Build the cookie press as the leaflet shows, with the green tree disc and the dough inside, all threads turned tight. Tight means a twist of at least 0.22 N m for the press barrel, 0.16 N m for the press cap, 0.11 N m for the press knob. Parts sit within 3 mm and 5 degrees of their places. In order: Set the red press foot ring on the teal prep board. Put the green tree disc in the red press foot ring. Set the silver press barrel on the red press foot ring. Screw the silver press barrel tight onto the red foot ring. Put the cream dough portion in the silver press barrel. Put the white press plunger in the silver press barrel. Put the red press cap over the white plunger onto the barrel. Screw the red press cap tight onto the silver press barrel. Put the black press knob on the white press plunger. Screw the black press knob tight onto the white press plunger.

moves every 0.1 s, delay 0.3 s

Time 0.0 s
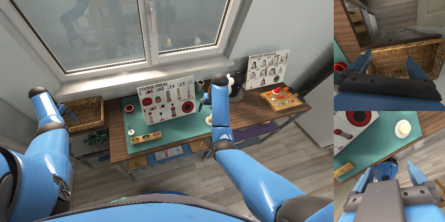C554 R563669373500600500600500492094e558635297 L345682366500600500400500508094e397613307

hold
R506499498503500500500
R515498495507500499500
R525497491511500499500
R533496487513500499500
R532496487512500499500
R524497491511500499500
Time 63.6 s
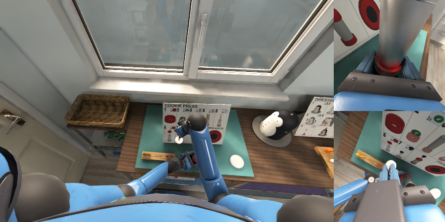C554 R523668335481594530585500552009e552654249 L554726320587537533536500407070e458653260

R538506478500507499500
R526508482
R513506490
hold
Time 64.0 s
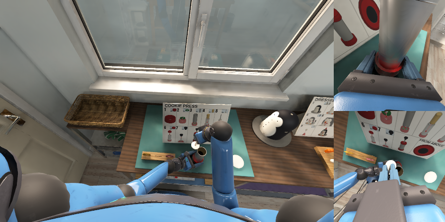C554 R545667325486594532593501537009e554654237 L554726320587537533536500407070e458653260

hold
hold
R500512499
R501523499500501500500
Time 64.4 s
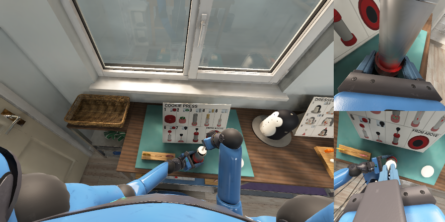C554 R550669321488594532593500536009e554654233 L554726320587537533536500407070e458653260

R501527499
R500526499
R500523500
R500518500
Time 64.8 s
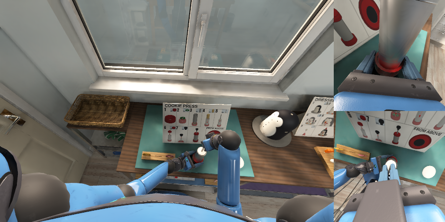C554 R550676321488594532594500535009e554653229 L554726320587537533536500407070e458653260

R500509500
hold
hold
R500500499500500500521 L500499500500501500524
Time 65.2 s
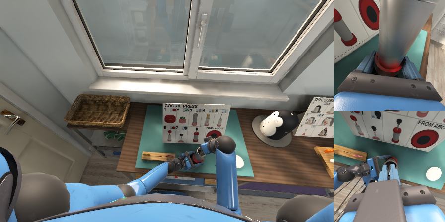C554 R550685321488594532594500535009e554653226 L554727320587537533536500407070e458653260

hold
hold
R500500500500501500500 L500500499500501500500
hold
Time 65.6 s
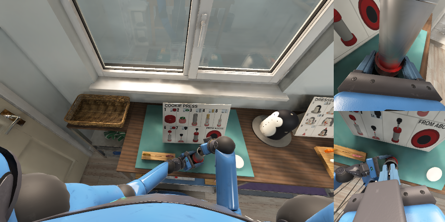C554 R550686321488594532594500535009e554653226 L554727320587538532535500406070e458653260

R499498500 L500498500
R499487500 L500487500
R500475500500499500500 L499474499500499500500
R502471502 L495464498
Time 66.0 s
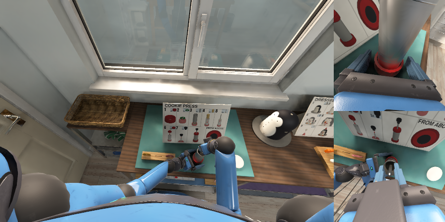C554 R550686321488594532594500534030e554653226 L554726320587538532534500406094e458653260

R504470503 L491460497
R514468509503500500500 L482458496508504501500
R527466519508499500500 L471457496521511503500
R535464524512499500500 L464458497530516505500
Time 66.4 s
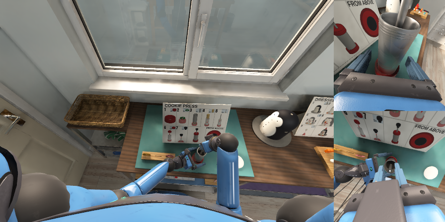C554 R551675322488594532594500535030e554653232 L552714320587538532535500406094e449654251

R539464525514500499500 L461460501534518505500
R540463523515500499500 L460462506535518505500
R539461522515500499500 L461462511536517504500
R538459520516500499500 L463461516536516503500
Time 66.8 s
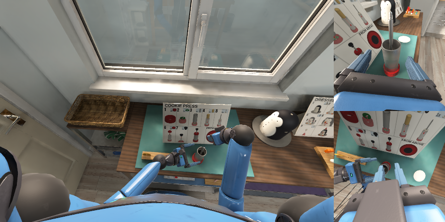C554 R563659330488589545593495536030e555654242 L539695318590533528517534407094e440653239

R537458518516500499500 L465461520535516502500
R535456516516501499500 L467460524535515501500
R534454514515501498500 L468459528535513500500
R532452511515501498500 L471458530534512500500
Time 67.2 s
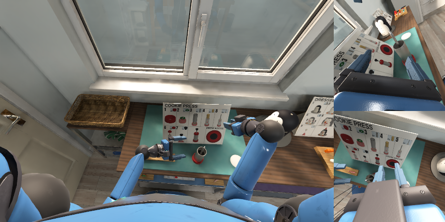C554 R581642339488576564593486534030e561653253 L522679324595525520493577437094e444653237

R530451508516500499500 L473457532533511500500
R528449505516500499500 L475457534532510499500
R526448503516501498500 L477457535531509498500
R521454501514501498500 L479456536530509498500
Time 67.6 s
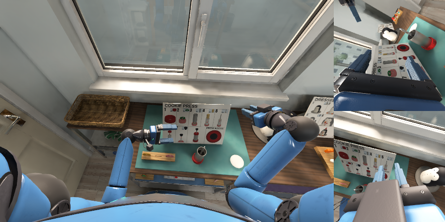C554 R596621345490559580593476528030e572650262 L508660336598518513484598486094e447654251

R514464499510501499500 L481457537530508498500
R508478499506501500500 L483457539529507497500
L484457539528506496500
R500499500 L486457539529506496500
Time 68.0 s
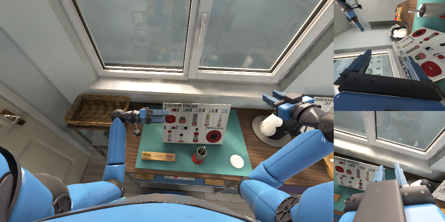C554 R606600345492540591592468522030e583646267 L498641352599511506488593534094e445651273

L488457539529505496500
L491463534525504496500
L495471527518502497500
L498482516510501498500
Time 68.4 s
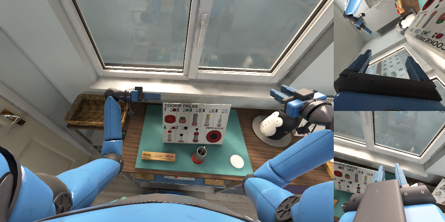C554 R607596345493537593593468520030e584645267 L492622369600504499498569572094e441641297

L499493506504500499500
L500498500
hold
hold
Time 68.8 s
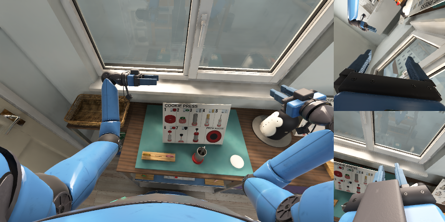C554 R607596345493537593593468520030e584645266 L489612379600500495504550586094e440634306

hold
L500501500
R500502500 L500503500
R500507499e500507500 L500507500e500507500
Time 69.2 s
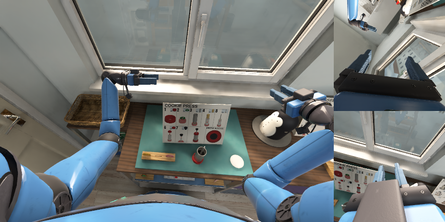C554 R607596345493537593593468520030e584645267 L489612380600500496503550587094e440634306

R500512499e502513501 L500511499e500513501
R500515500e502517502 L500515500e500517501
R500518501e500519500 L500519500e500519500
R500523500e497522498 L500524500e500521499
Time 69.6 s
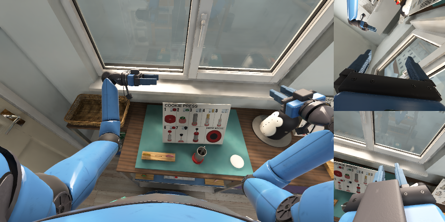C554 R607597345493537593593468520030e584646267 L489612380600500496503550586094e440635306

R500526500e496523496 L500526500e500521499
R500523500e498521498 L500522500e500520500
R500519499e500520500 L500519499e500520500
R500518499e501520500 L500518499e500520500
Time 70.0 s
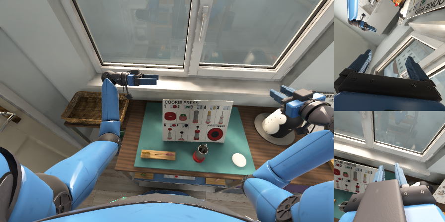C554 R607597345493537593593468520030e582647265 L489613380600500496503550586094e440636305

R500520500e500520500 L500520500e500520500
R500519500e501520501 L500519500e500519501
R500520500e500520500 L500519500e500520500
R500519500e501520500 L500519500e500520500
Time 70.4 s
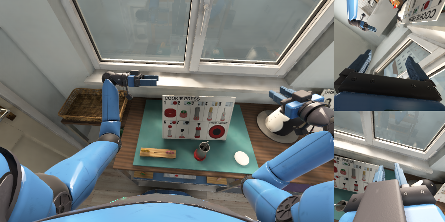C554 R607598345493537593593468520030e582647266 L489613380600500496503550586094e440636305

R500520500e500520500 L500520500e500520500
R499519499e501520500 L500519500e500520500
R500520499e500520500 L500520499e500520500
R500519500e501519501 L500519499e500520500
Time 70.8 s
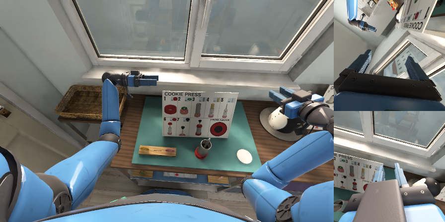C554 R607598345493537593593468520030e582647266 L490613380600500496503550586094e440636305

R500519500e501520500 L500519500e500520500
R500520500e500520500 L500520500e500520501
R500520500e500520500 L500520500e500520500
R500519500e501520500 L500519500e500520500
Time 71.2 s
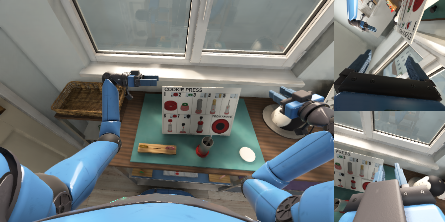C554 R607598345493537593593468520030e583647266 L490613380600500496503550586094e440636305

R500519499e500520500 L500520500e500520500
R500520499e500520500 L500520499e500520500
R500520500e500520500 L500520499e500520500
R500519500e500520501 L499519500e500520500
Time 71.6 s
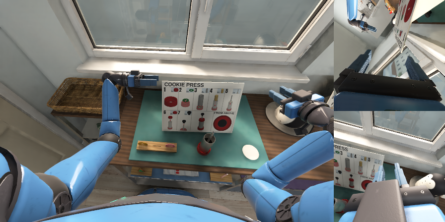C554 R607598345493537593593468520030e583647266 L490613380600500496503550586094e440636305

R500519500e501520501 L499519500e500520501
R500517500e503519502 L500516500e500520501
R500513500e505516504 L500512500e500518502
R500508500e503510503 L500508500e500511501
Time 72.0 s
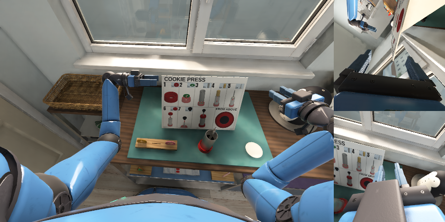C554 R607597345493537593593468520030e583647266 L489613380600500496503550586094e440636305

Re501504500 L500504499
R499501499 L500501499
hold
hold
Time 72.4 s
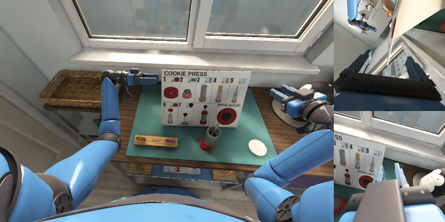C554 R607596345493537593593468520030e584645267 L489611380600500496503550586094e440634306

hold
L510501499500500501460
L520501498500500501460
L524501498500500500460
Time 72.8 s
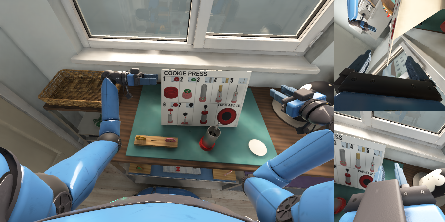C554 R607596345493537593593468520030e584645267 L489612380600500496503550587094e440634306

L523500499
L520500500
L517500500500500500460
L509500499
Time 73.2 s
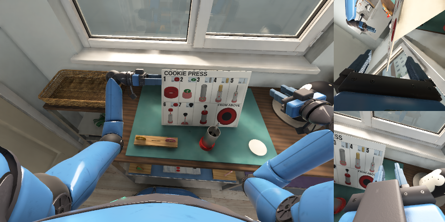C554 R607596345493537593593468520030e584645267 L498612379600501496503550586087e444635305

L503500499
hold
hold
hold
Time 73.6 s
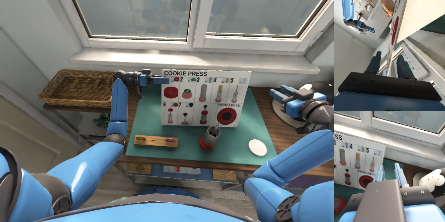C554 R607596345493537593593468520030e584645267 L504612379600501496503550586040e446635305

hold
L500499500500500500460
hold
hold
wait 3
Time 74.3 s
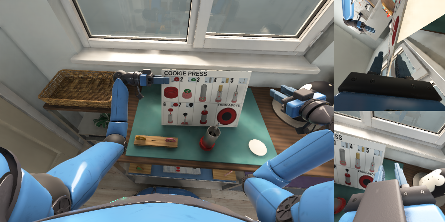C554 R607596345493537593593468520030e584645267 L504612379600501496503550586020e446635305

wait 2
L501500498500502500500
L505499495500506500500
L508500493500509500500
L508500492500509500500
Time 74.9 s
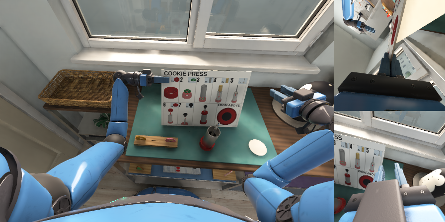C554 R607596345493537593593468520030e584645267 L504612379600500496503550586007e446635305

L506500494500507500500
L503500497
hold
hold
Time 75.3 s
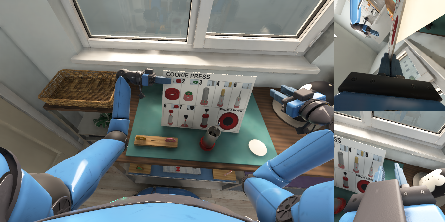C554 R607596345493537593593468520030e584645267 L507612376599500484513550586007e448633308

hold
hold
L499500499
hold
hold
L499500499500501500523
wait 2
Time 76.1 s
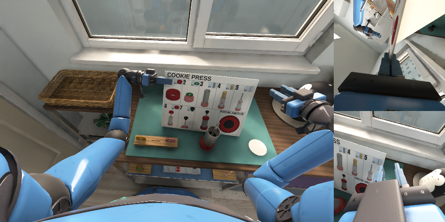C554 R607596345493537593593468520030e584645267 L507612376598500483515550585007e448632308

hold
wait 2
L498499500
L487500502
L474500505
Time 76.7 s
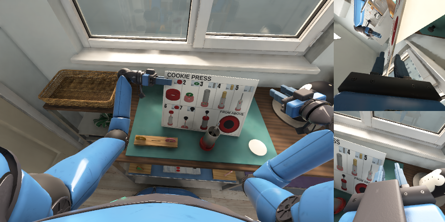C554 R607596345493537593593468520030e584645267 L507612375598500482515550585030e448632309

L469499505
L471499505
L483500503
hold
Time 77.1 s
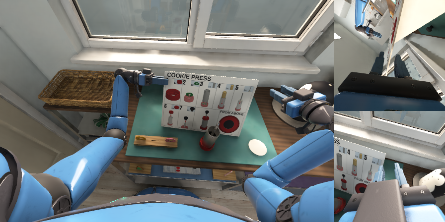C554 R607596345493537593593468520030e584645267 L499612377598500482515550585030e444631310

hold
hold
hold
L491501511500500500540
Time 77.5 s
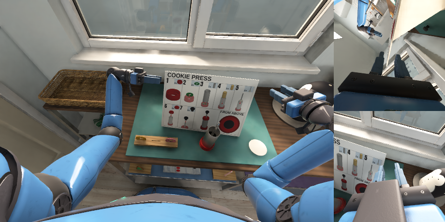C554 R607596345493537593593468520030e584645267 L493612378598500482515550585030e442630311

L485504523500500500540
L492508531500500500540
L503513533500500500540
R501500500 L513515533501498502540
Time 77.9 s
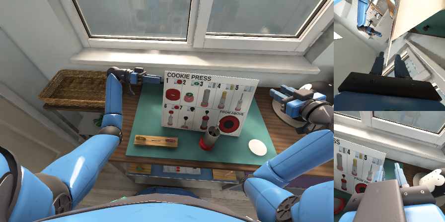C554 R607596345493537593593468520030e584645267 L491612382598500482515550585030e440626315

L524519532504495508540
L532523529508493514540
L535526526510491518540
L535527523511490520540
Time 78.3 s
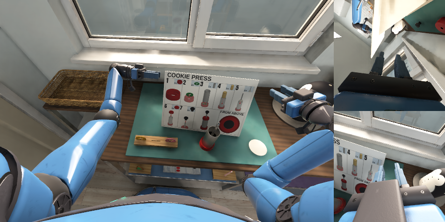C554 R607596345493537593593468520030e584645266 L493619396599502484513549586030e442611327

L534528520511491521500
L533529518511491521500
L532530517511491522500
L530532515511492522500
